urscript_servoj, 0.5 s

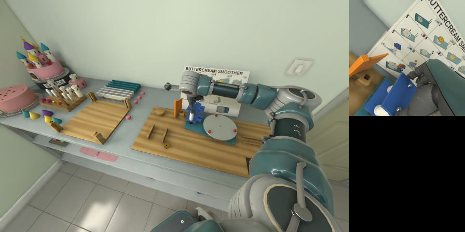R joints 84 71 -85 114 49 -97 82, 504 -372 141, -10 -13 -99, 70 -71 2, 56, tips 15 -3 126, 15 92 127, 6 45 63, -10 43 56, -22 42 51. Torso joints 721. Base. Head -29 46. Camera 124 -44 563, 61 -33 -72, -48 -88 0
servoj([1.4742, 1.2381, -1.4752, 1.9847, 0.8603, -1.6969, 1.4290])
rq_move(106)
set_thumb([0.015, -0.003, 0.126])
set_index([0.015, 0.092, 0.127])
set_middle([0.006, 0.045, 0.063])
set_ring([-0.010, 0.043, 0.056])
set_little([-0.022, 0.042, 0.051])
set_torso([0.721])
set_base([0.000, 0.000, 0.0000])
set_head([-0.5009, 0.8008])

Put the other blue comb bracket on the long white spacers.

servoj([1.4522, 1.2375, -1.4834, 1.9836, 0.8435, -1.6782, 1.4440])
rq_move(146)
set_thumb([0.016, 0.017, 0.127])
set_index([0.016, 0.078, 0.129])
set_little([-0.021, 0.042, 0.051])
set_base([0.000, 0.000, 0.0001])
set_head([-0.4990, 0.8006])
